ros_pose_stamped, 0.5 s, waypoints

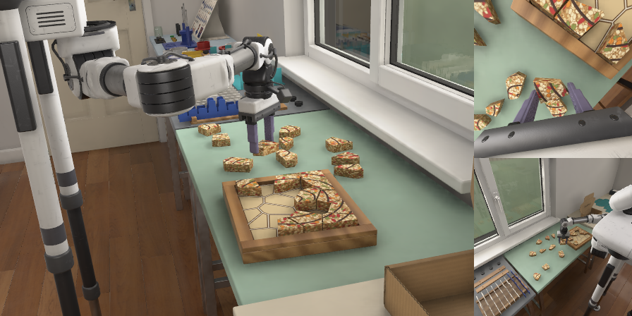R 608 -51 87, 0 1 -100, -74 -67 -1, 56. Base. Camera 320 -1262 542, 17 92 -37, 98 -21 -7
pose: {position: {x: 0.6077, y: -0.0511, z: 0.0868}, orientation: {x: -0.914, y: 0.405, z: 0.000, w: 0.005}}
gripper: {position: 0.0560}
base: {forward: 0.0000, left: 0.0000, turn_left: 0.000}

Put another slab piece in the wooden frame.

pose: {position: {x: 0.5809, y: -0.1634, z: 0.0857}, orientation: {x: -0.996, y: 0.091, z: 0.000, w: 0.000}}
gripper: {position: 0.0536}
